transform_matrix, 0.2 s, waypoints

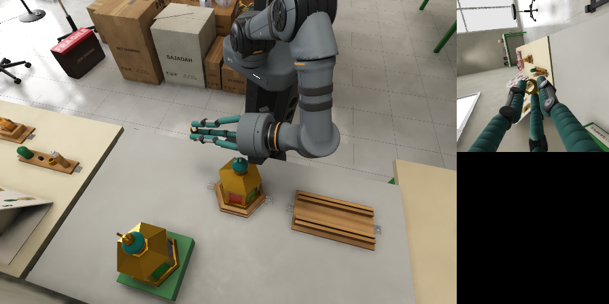R 471 182 230, 40 -86 -32, -64 0 -77, 22. Base. Camera 681 537 718, -37 -42 -83, -73 69 -2
matrix: -0.661 -0.638 0.396 0.471 -0.512 -0.004 -0.859 0.182 0.549 -0.770 -0.324 0.230; gripper: 0.022
base: 0.000 0.000 0.000

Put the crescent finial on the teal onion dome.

matrix: -0.572 -0.630 0.525 0.463 -0.438 -0.307 -0.845 0.231 0.693 -0.714 -0.100 0.260; gripper: 0.000
